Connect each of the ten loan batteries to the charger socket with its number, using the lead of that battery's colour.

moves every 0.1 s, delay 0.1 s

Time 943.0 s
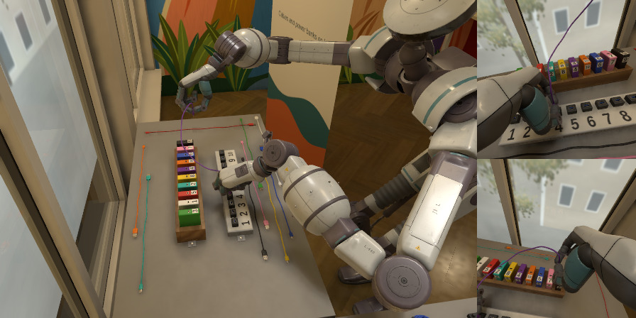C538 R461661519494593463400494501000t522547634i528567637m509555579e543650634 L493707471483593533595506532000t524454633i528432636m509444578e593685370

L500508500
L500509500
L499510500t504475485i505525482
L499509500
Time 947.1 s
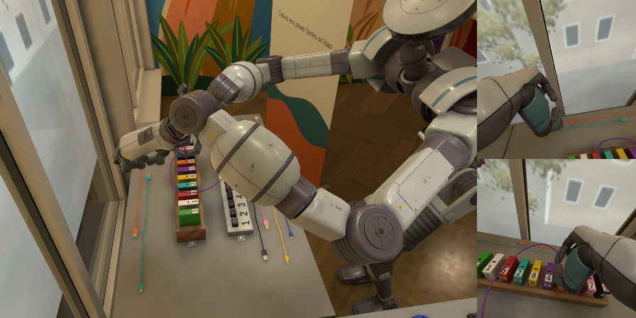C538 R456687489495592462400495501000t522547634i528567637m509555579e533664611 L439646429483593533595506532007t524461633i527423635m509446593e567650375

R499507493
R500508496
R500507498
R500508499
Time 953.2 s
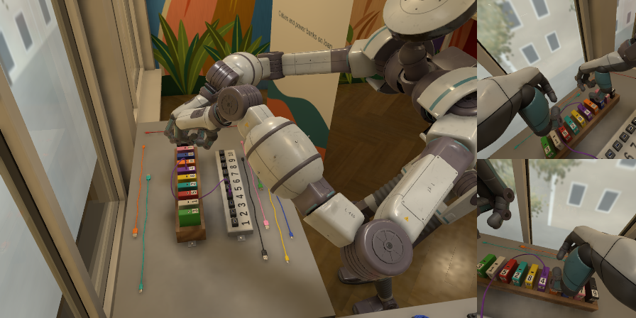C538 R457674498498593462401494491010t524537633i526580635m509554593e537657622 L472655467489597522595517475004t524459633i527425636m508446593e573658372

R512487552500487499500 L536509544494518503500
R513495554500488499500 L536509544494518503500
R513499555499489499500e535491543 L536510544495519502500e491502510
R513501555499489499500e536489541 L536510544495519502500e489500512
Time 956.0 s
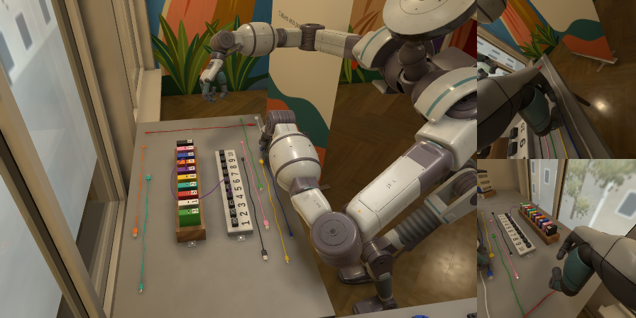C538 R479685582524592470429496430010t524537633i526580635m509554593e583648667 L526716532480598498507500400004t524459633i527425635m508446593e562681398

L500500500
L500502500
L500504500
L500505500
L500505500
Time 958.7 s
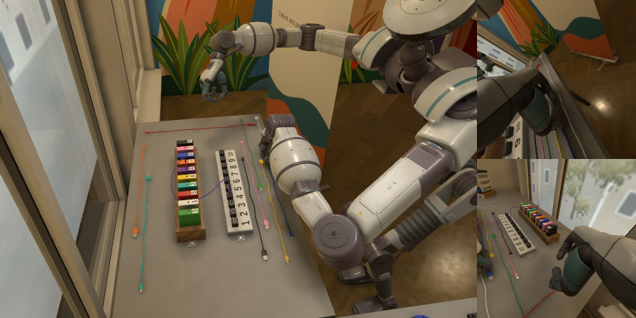C538 R479685582524592470429496430010t524537633i526580635m509554593e583648667 L527719532479598498508500400004t524459633i527424635m508446593e564683398

L505500500
L505500501
L505500501t501500500
L504499501
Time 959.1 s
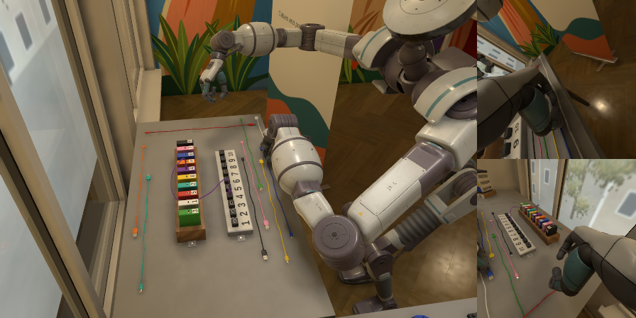C538 R479685582524592470429495430010t524537633i526580635m509554593e583648667 L529719532479598498508500400004t524459633i527424635m508446593e564684398

L503490500500499500500
L501482500501497500500
L500485500501491499500
L500494500501486499500
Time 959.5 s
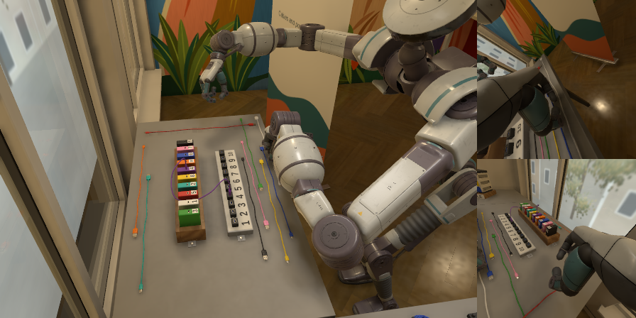C538 R479685582524592470429495430010t524537633i526580635m509554593e583647667 L530715532479598499512501401004t524459633i527424635m508446593e563683398

L501500500502483499500
L501500500502482499500
L501500500502481498500
L501500500502482498500
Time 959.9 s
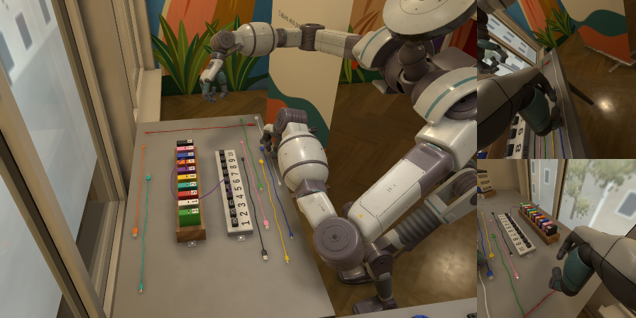C538 R479685582524592470429496430010t524537633i526580635m509554593e583648667 L530714532483598496536503407004t524459633i527424635m508446593e566689401

L501501500502482499500
L501501500502482499500e504512509
L501500500502482499500
L501501500502482499500
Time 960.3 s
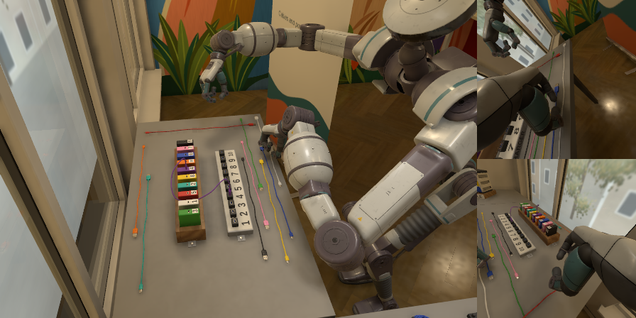C538 R479685582524592470429495430010t524537633i526580635m509554593e583647667 L530714532487599496560504420004t524459633i527424635m508446593e568694404

L501502500502481499500
L501501499502481498500
L501501500501482498500e500511515
L501502500501482499500
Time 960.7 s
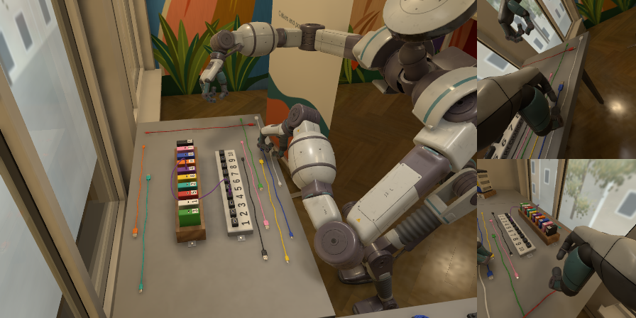C538 R479685582524592470429496430010t524537633i526580635m509554593e583647667 L531715532491600496580505440004t524459633i527424635m508446593e569700410

L501502500501482499500
L501502500501482499500
L501502499501482498500
L501502499502482498500e501510518
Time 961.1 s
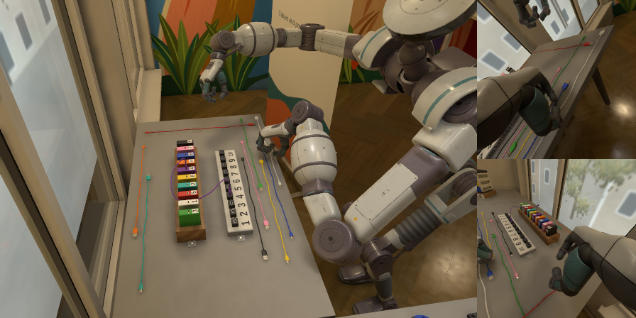C538 R479685582524592470429496430010t524537633i526580635m509554593e583647667 L531716532494600497593504463004t524459633i527424635m508446593e571706418

L501502500502482499500
L501503500501482499500
L501503500501482498500
L501502500501483498500
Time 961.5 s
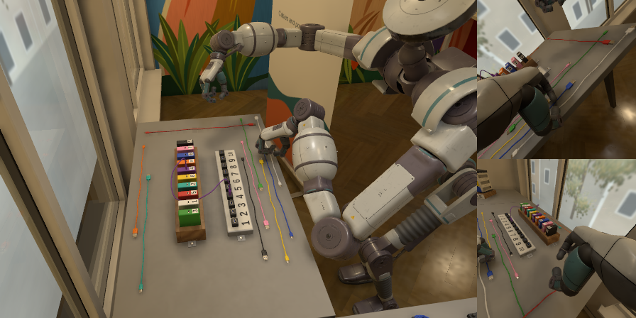C538 R479685582524592470429496430010t524537633i526580635m509554593e583648667 L532716531498600499599502489004t524459633i527424635m508446593e572711425

L501502500501486499500
L500502500500490500500e500503510
L500502500500495500500
L500500500
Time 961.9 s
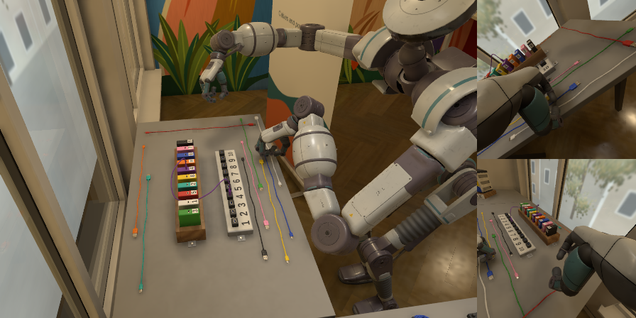C538 R479685582524592470429496430010t524537633i526580635m509554593e583648667 L532717531499600500600501508004t524459633i527424635m508446593e573713430

hold
hold
L500501500
L499503500499500499500
L498505499
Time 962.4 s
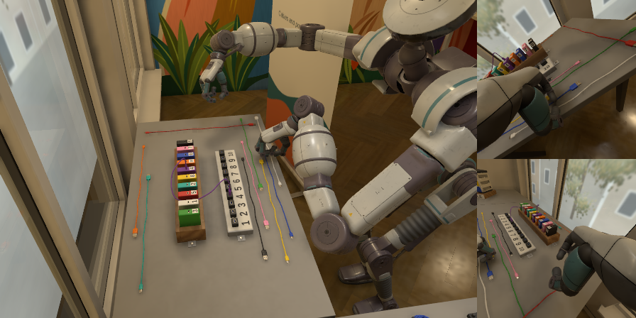C538 R479685582524592470429496430010t524537633i526580635m509554593e583648667 L532717531500600500600500508004t524459633i527424635m508446593e573713430

L498506500
L499506500
L500506500
L500500500i500500501
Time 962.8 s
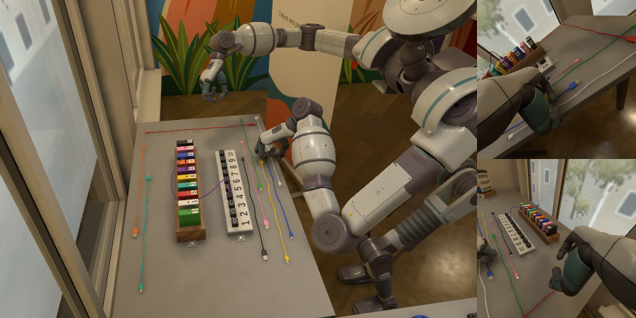C538 R479685582524592470429496430010t524537633i526580635m509554593e583648667 L532720531500600500600500508004t524459633i527424635m508446593e574714430

hold
L500500500
hold
hold
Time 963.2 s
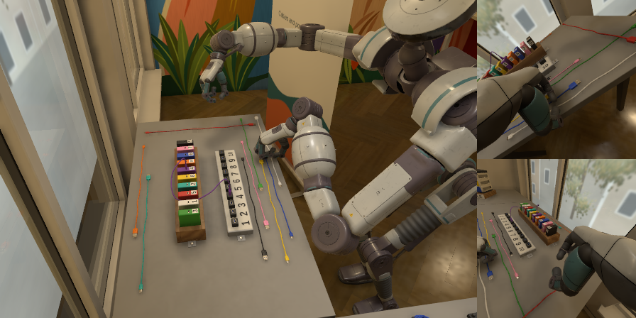C538 R479685582524592470429496430010t524537633i526580635m509554593e583648667 L532719531500600500600500508004t524459633i527424635m508446593e573714430

Li499500500
hold
L500498500
L500496499
L501497499
hold
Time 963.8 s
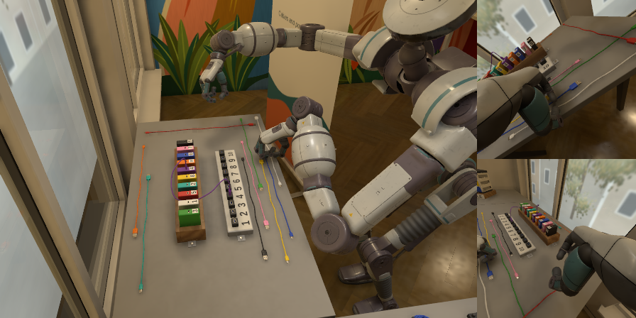C538 R479685582524592470429496430010t524537633i526580635m509554593e583648667 L532718531500600500600500508004t524459633i526424635m508446593e573713430

L501501500501501501500
L500503500
L500505500500500500500
L500506500
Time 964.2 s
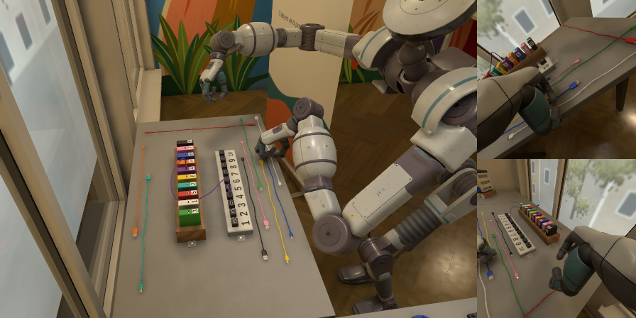C538 R479685582524592470429496430010t524537633i526580635m509554593e583648667 L532719531500600500600500508004t524459633i526424635m508446593e574714429

L500506500
L500499500
Li500500501
hold
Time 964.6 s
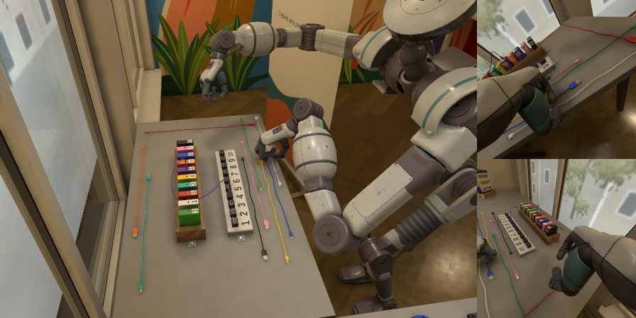C538 R479685582524592470429496430010t524537633i526580635m509554593e583648667 L532719531499600500600501508004t524459633i526424635m508446593e574714429

hold
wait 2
L501502501
L501503501
L500500500
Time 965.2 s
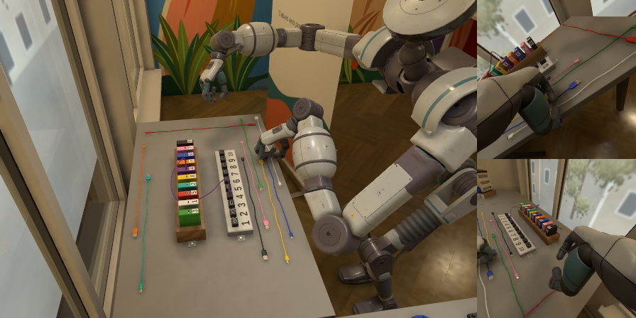C538 R479685582524592470429496430010t524537633i526580635m509554593e583648667 L532719531499600500600500508004t524459633i527424635m508446593e574714430

L500500500
hold
hold
hold
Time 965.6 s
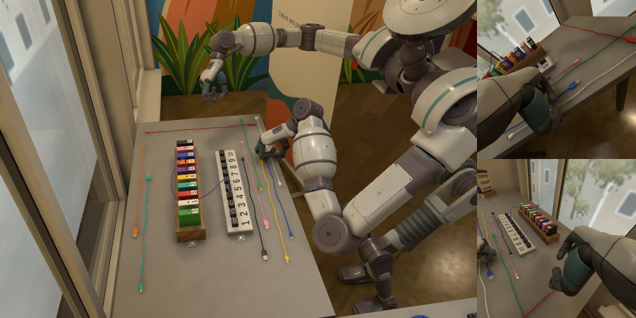C538 R479685582524592470429496430010t524537633i526580635m509554593e583648667 L532719531500600500600500508004t524459633i527424635m508446593e574714430

hold
L501500501i500501500
Lt500496500i501504500
Lt500495500i501505500
Li501505500
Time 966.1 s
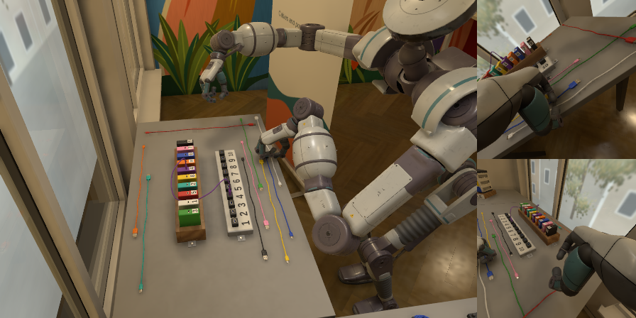C538 R479685582524592470429496430010t524537633i526580635m509554593e583648667 L532719531500600500600500508001t525458633i527426635m508446593e574714430

Lt500497500i500505500
Lt500497500i500505500
Lt500497500i500505500
L500501500t500496500i501505500
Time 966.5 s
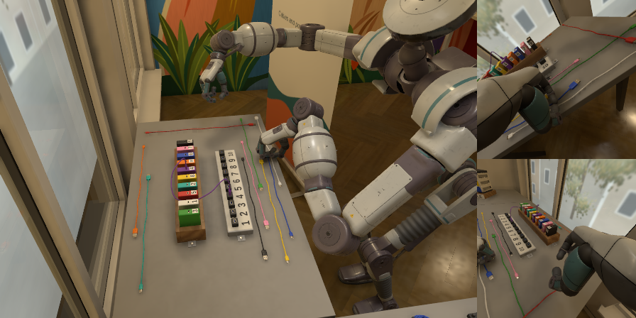C538 R479685582524592470429496430010t524537633i526580635m509554593e583648667 L532719531500600500600500508000t524453633i527432635m508446593e574714430

Lt500496500i501505499
Lt500496500i501505499
L500502500500500499500t500495500
hold
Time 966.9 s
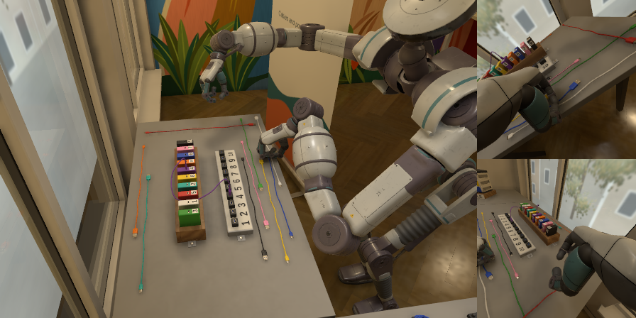C538 R479685582524592470429496430010t524537633i526580635m509554593e583648667 L532719531500600500600500508000t524451634i528435636m508446593e574714430

Lt500494499
Lt500498498i500502498
Lt501496497i501504497m500500498
Lt501494497i501506497m500501496
Lt501494497
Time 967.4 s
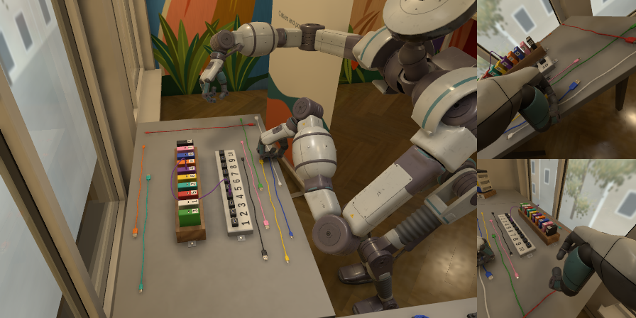C538 R479685582524592470429496430010t524537633i526580635m509554593e583648667 L532719531500600500600500508000t524450634i528435635m508446591e574714430

Lm500500496
Lm500500496
L500495501t502492496i501508496m500500496e494495501
L500484502t502489494i502510494m500500496e477476496
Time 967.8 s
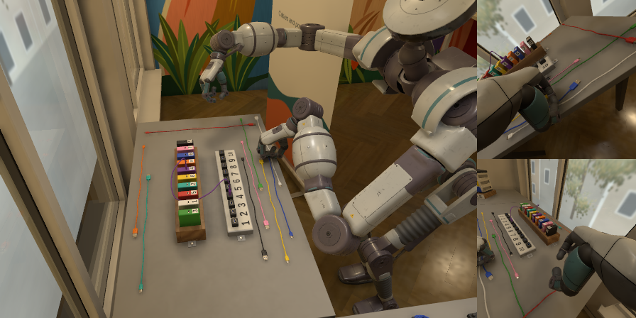C538 R479685582524592470429496430010t524537633i526580635m509554593e583648667 L532719531500600500600499508000t523450634i528435636m508446586e573714430

L497472505500503500500m500500496e458452490
L493461509500507500500i501510494m500500496e449436490
L490454515500511499500m500500496e449429494
L488451521500514499500t502495497i499504498m500499498e453423497
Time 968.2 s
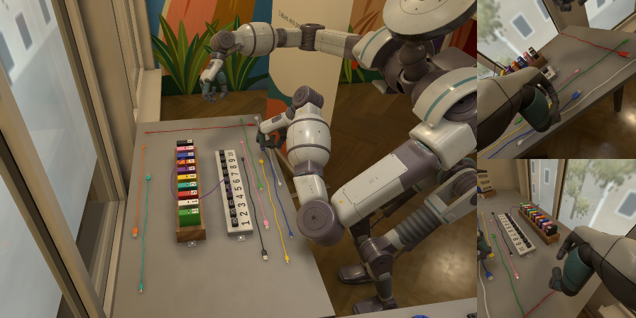C538 R479685582524592470429496430010t524537633i526580635m509554593e583648667 L530704535500600500600500499000t523449633i528436635m509446581e554690427

L487451524501516499500t502495497i501503498m500498498e459418497
L486451525501517499500t502498498i501501499e466415496
L486450524501517499500t501499499i500500499m500500502e474416497
L486450524501517499500m500501504e483434502
